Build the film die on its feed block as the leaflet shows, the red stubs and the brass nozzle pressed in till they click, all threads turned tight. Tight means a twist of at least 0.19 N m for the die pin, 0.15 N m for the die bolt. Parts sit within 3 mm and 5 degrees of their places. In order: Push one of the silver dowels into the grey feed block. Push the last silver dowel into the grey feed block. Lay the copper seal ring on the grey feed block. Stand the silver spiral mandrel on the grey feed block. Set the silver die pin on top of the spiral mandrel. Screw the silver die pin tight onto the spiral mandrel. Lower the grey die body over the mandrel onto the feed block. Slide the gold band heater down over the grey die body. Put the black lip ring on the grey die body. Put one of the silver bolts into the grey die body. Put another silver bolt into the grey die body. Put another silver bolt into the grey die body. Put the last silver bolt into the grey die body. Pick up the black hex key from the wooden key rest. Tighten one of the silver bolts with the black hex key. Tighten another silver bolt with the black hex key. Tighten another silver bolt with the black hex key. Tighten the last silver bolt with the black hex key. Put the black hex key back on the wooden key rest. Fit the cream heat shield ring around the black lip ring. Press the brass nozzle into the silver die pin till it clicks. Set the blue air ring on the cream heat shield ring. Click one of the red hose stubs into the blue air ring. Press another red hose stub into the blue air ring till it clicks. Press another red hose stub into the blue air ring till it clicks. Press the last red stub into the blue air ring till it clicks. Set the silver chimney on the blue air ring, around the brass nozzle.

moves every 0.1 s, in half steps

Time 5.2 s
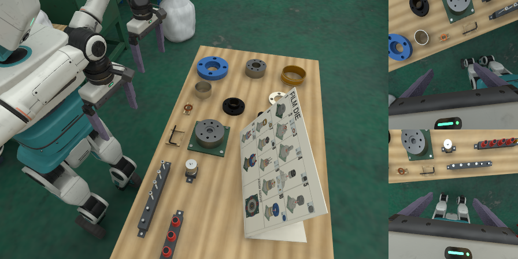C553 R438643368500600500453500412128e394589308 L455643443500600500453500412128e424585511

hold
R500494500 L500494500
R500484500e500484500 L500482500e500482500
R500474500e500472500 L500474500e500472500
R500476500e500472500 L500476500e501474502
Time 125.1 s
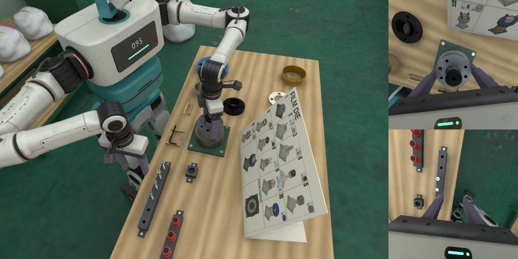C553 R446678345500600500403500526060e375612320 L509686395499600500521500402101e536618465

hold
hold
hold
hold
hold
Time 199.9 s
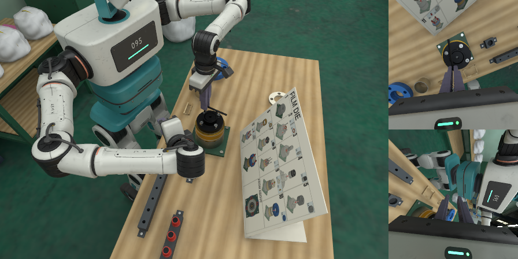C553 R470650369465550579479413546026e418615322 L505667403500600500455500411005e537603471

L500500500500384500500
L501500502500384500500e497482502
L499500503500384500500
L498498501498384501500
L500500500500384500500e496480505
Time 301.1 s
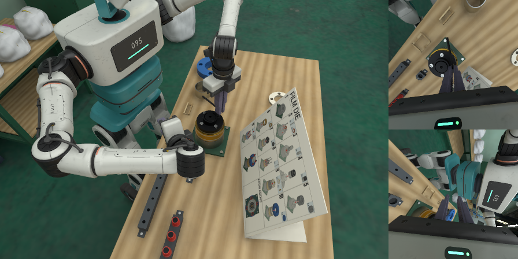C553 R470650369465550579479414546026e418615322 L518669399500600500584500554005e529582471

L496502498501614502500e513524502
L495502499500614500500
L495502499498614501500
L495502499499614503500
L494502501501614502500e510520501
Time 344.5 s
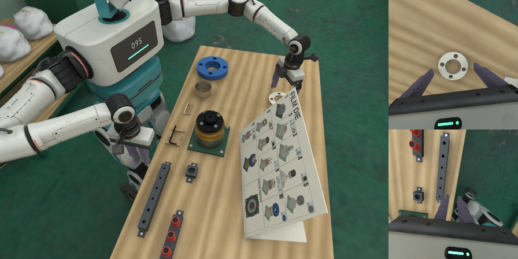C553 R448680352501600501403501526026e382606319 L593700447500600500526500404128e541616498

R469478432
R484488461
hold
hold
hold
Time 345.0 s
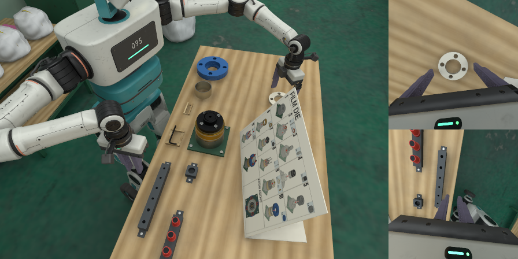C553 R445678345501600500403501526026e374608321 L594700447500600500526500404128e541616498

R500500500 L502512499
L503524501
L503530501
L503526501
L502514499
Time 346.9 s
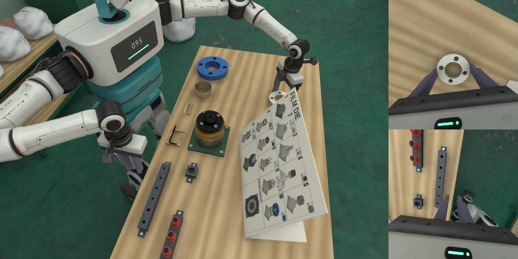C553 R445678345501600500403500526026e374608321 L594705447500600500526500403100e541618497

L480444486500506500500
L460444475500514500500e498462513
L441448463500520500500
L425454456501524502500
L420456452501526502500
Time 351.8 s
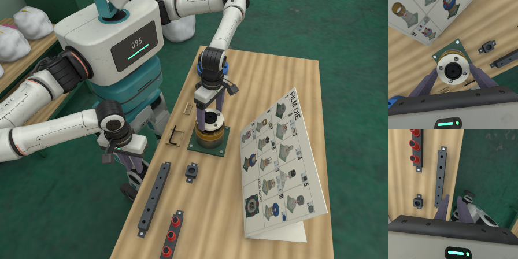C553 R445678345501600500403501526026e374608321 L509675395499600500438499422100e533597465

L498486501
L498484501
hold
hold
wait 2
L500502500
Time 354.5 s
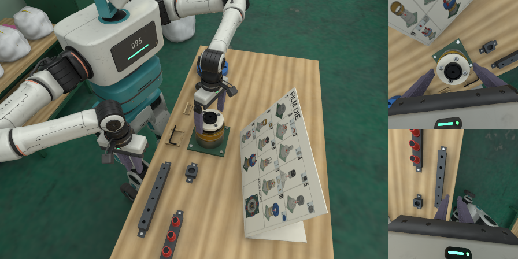C553 R445678345501600500403501526026e374608321 L509676395500600501438501422124e533598465

L500486500
L500464500
L503448505
L504442514
L511454538e505474539
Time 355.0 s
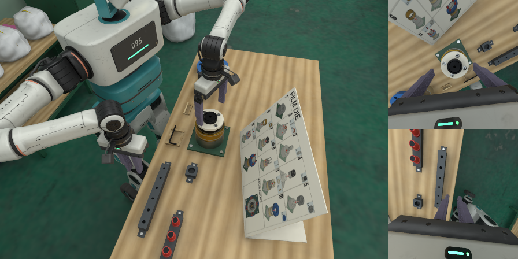C553 R445678345501600500403501526026e374608321 L510667396500600500438500422124e532594467

L520480572e516484570
R500500500 L529500595e521498594
L531510603e519510603
L531516603e514516606
L529520604e507520605
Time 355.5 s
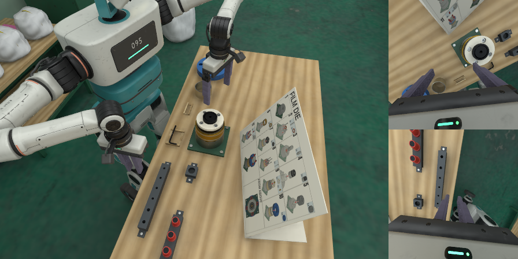C553 R445678345501600500403501526026e374608321 L517666420500600500438500422124e537593492

L529524604e499524608
L530528601
L529532599
L529534599
L526532590
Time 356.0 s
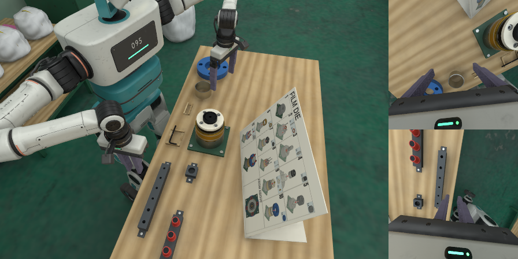C553 R445678345501600500403501526026e374608321 L526674450500600500438500422124e534603522

L521526574
L514516547
L507506519
L502502503
hold
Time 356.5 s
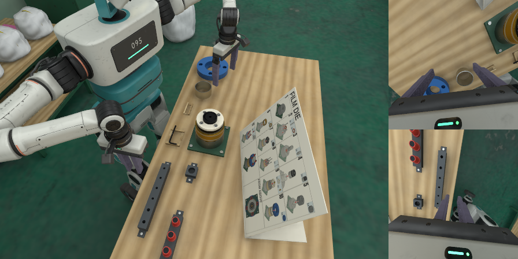C553 R445678345501600500403501526026e374608321 L528678458500600500438500422124e529608533

hold
B500500505
B500500519
B500500537
R503500501 L499500503 B500500549
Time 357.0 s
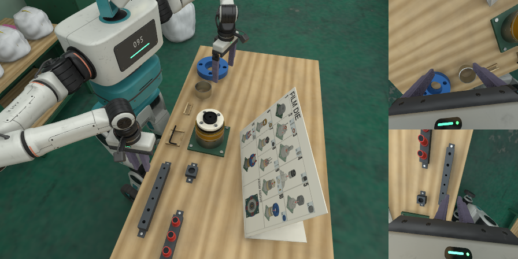C553 R453678347501600500402501519026e381608318 L527678466500600501444501417124e524608539

B500500551
B500500541
B500500523
hold
R497500499 L501500497500500500500
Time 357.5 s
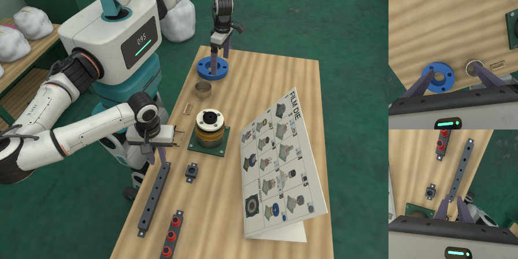C553 R464678351500600500400500509026e398608315 L525677478500600500453500412124e513608552

hold
hold
hold
R501502471500504500510
R503504442500508500500
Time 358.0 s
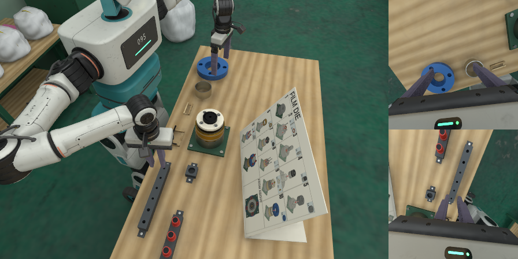C553 R464678347501600500401501511026e396609315 L525678477500600500453500412124e513608551

R502508417500512500500
R504508405500514500500
R504508397500516500500
R505508395498516501500
R505508395498516501500
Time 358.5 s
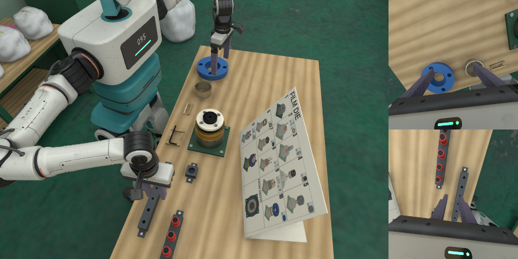C553 R465680321500600501403500524036e390613315 L525678477500600500453500412124e513608551

R506508396497516499500
R504508397497516499500e509494499
R506508396498514501500
R508508397499514498500
R507508398499516498500
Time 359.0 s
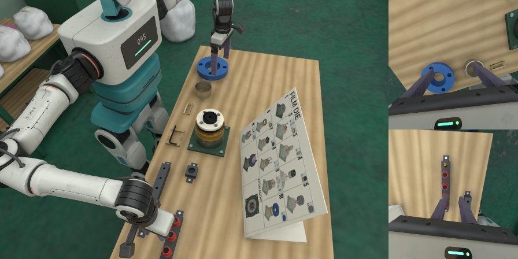C553 R466683293500600501408500538036e393612315 L525678477500600500453500412124e513608551

R506508396497516499500
R507508398497514499500
R507516407498514501500
R506528420498512501500
R505542450
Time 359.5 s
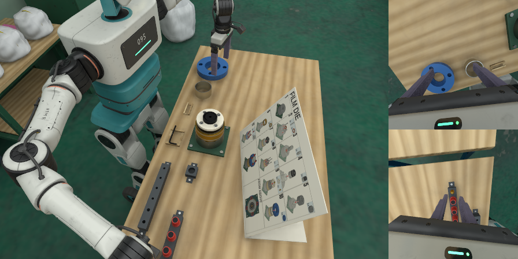C553 R467688268500600501413499550036e407613314 L525678477500600500453500412124e513608551

R503548482497502499500
R503532498
hold
hold
R501500502
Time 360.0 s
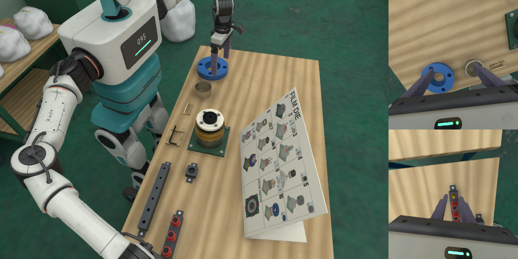C553 R467693267500600500413500550036e410615314 L525678477500600500453500412124e513608551

hold
hold
R500516500
R498532501
R498540501
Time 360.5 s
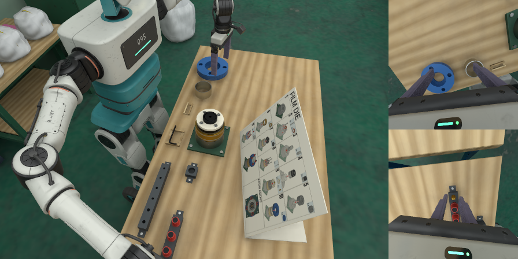C553 R467698267500600500413500550036e410616314 L525678477500600500453500412124e513608551

R499536503
R499522503
hold
hold
R499500498500500500464
hold
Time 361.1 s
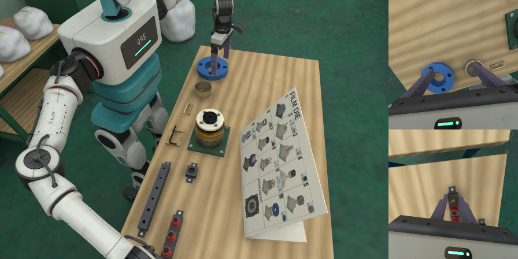C553 R467702268500600500413500550036e410618314 L525678477500600500453500412124e513608551

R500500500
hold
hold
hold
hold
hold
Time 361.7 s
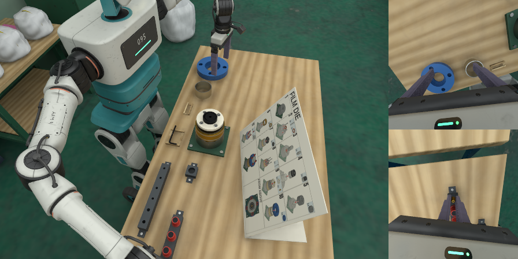C553 R467702268500600500413500550014e410618314 L525678477500600500453500412124e513608551

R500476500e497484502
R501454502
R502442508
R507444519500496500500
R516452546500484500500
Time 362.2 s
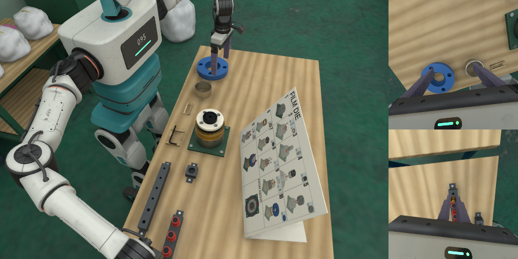C553 R467691270500600500413500549016e407614314 L525678477500600500453500412124e513608551

R525462573500472500500
R530470589500466500500
R531474595501466502500
R533476599503464501500
R533476599503464501500e508482502
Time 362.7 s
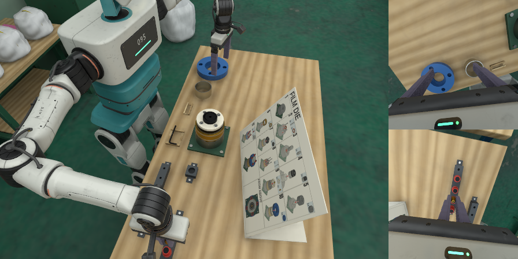C553 R475682293500600499402500521014e403611314 L525678477500600500453500412124e513608551

R533476599502466499500
R533476599502466499500
R532476597501466502500
R532476597501466502500
R533476599502466499500
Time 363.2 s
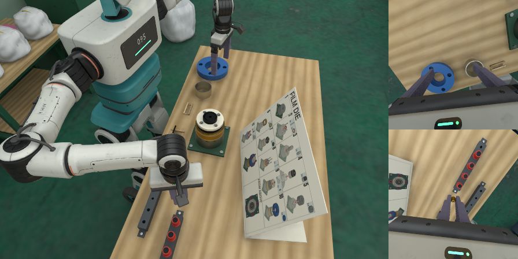C553 R483676317500600499400500491014e409606315 L525678477500600500453500412124e513608551

R533476599502464499500e543478509
R532476597503464501500e549474512
R534476596501466502500e556476516
R534476596500466500500e558478519
R532476597502466499500e561478524
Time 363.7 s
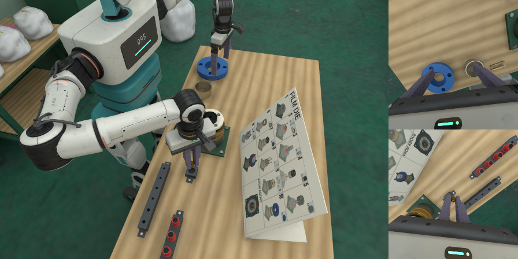C553 R493669346499600499410499456014e424600319 L525678477500600500453500412124e513608551

R533474599502466499500
R533474599502466499500
R532476597500464500500
R532478597500466500500
R532476597502466499500e566480549
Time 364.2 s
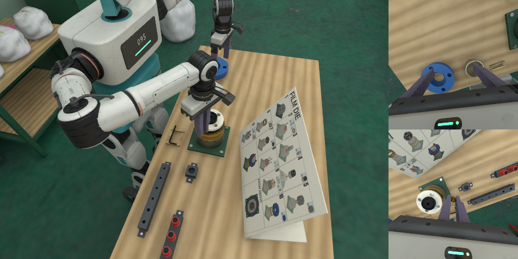C553 R502662373500600499429499430014e442595329 L525678477500600500453500412124e513608551

R531478595502466499500e562480554
R530486589502468499500e558486554
R527500577502472499500
R515520545502484499500
R506536515500494500500
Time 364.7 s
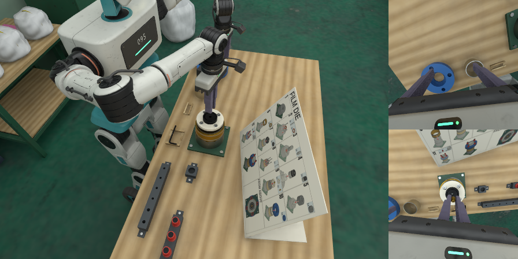C553 R509661394500600500450500414014e456593341 L525678477500600500453500412124e513608551

R501532502
R500518500
R500506500
hold
hold
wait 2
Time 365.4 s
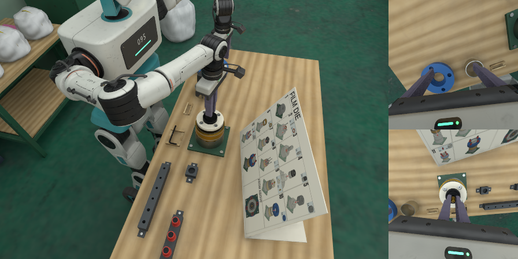C553 R509666394500600500450500413014e457595341 L525678477500600500453500412124e513608551

R500508500501500502500
R500518500
R500522500
R500518500
R500512500
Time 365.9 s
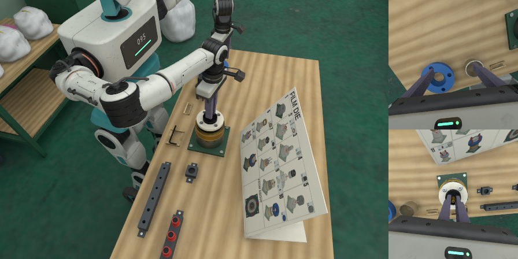C553 R509669395499600500450500413014e458597341 L525677477500600500453500412124e513608551

R499512498501500502500
hold
hold
R499518498
R499528498
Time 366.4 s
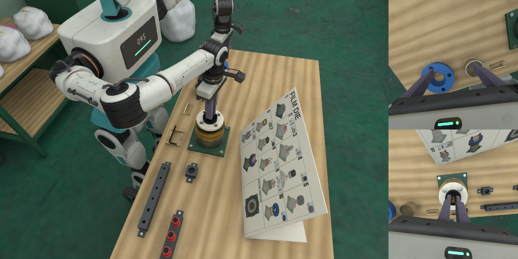C553 R509669395499600501450500413014e458597341 L525678477500600500453500412124e513608551

R499534498
R499540498
R497540499
R497534499
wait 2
R497520499
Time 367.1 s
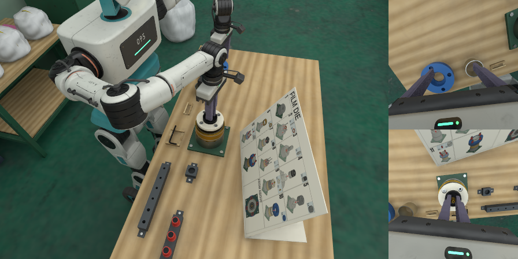C553 R510671394500600500450500413015e458598341 L525677477500600500453500412124e513608551

R497508499
R497500499
R497496499
R498494501
hold
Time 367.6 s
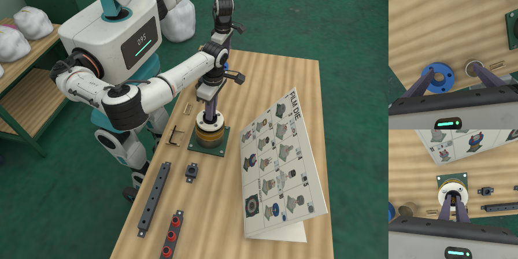C553 R510671394499600501450500413014e458598340 L525677477500600500453500412124e513608551

hold
R498494501500500500520
hold
hold
hold
hold
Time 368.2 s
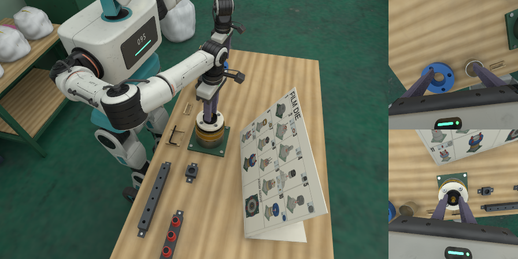C553 R509670395499600501450500413034e458598340 L525677477500600500453500412124e513608551

hold
R499494498
R499480498
R500468500
R500466500
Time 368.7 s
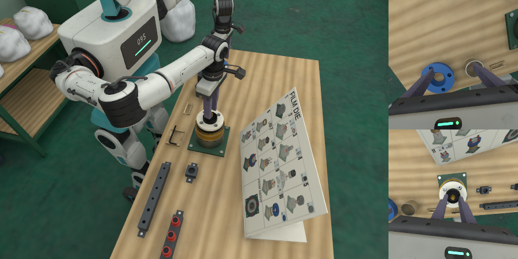C553 R509665394499600501450500413034e457596341 L525678477500600500453500412124e513608551

R500474500e496480505
R500488500e498486504
hold
hold
R500500500500500500466
R500500500
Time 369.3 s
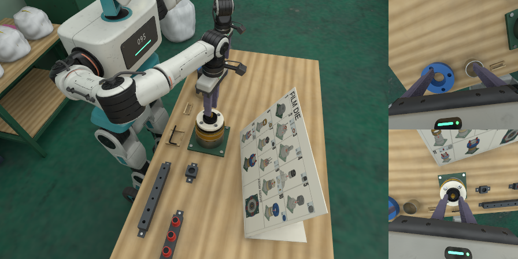C553 R509662394499600501450500413034e457594341 L525678477500600500453500412124e513608551

hold
hold
hold
hold
R500506500
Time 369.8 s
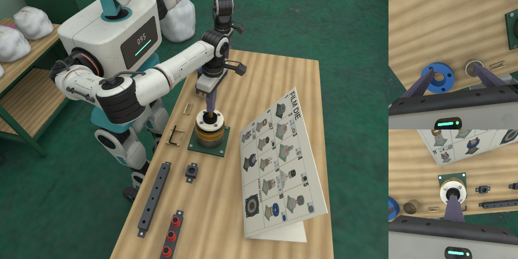C553 R509662394499600501450500413000e457594341 L525678477500600500453500412124e513608551

R500516500
R497522499
R497524499
R497526499
R499534498
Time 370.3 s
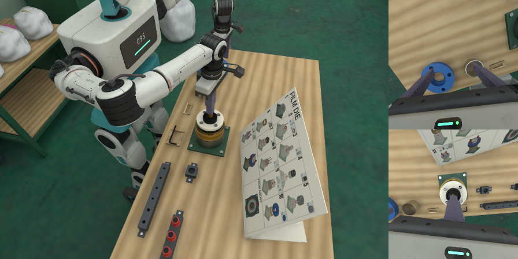C553 R509665395500600501450501413000e457595341 L525677477500600500453500412124e513608551

R499540498
R498536497
hold
hold
R500510496
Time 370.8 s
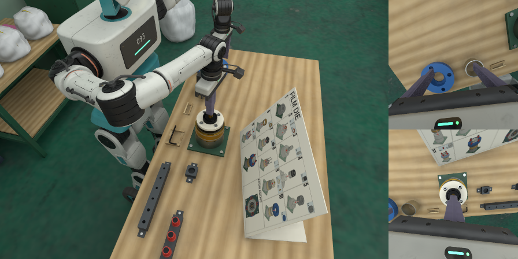C553 R509666395500600501450501413000e457596340 L525678477500600500453500412124e513608551

R500488493
R498472473
R495462449
R492476421
R493496402
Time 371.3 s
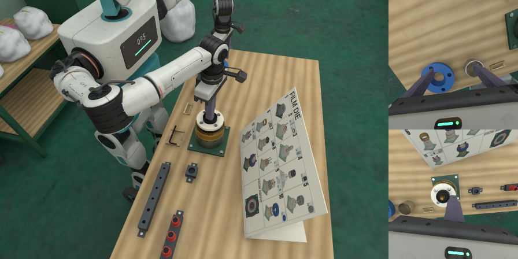C553 R508660381499600501450500413000e451595335 L525677477500600500453500412124e513608551

R492504393e446508456
R489504392
R490502394
R490504394
R492506393497500499500
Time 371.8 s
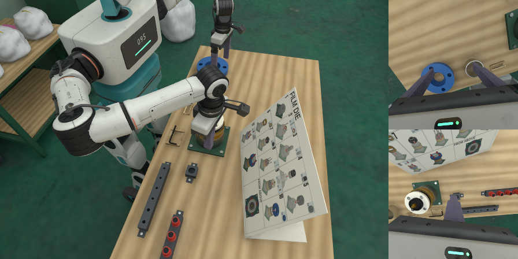C553 R505661352499600501450501413000e437598325 L525677477500600500453500412124e513608551

R490506394
R490504394
R490502394e471506487
R492504393e476504491
R492504397e484506493
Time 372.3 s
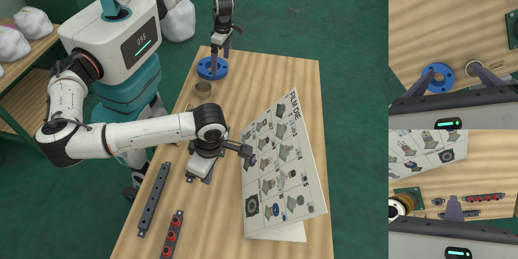C553 R503662326499600501450500413000e429601320 L525678477500600500453500412124e513608551

R492504409
R495502429
R497502460
hold
hold
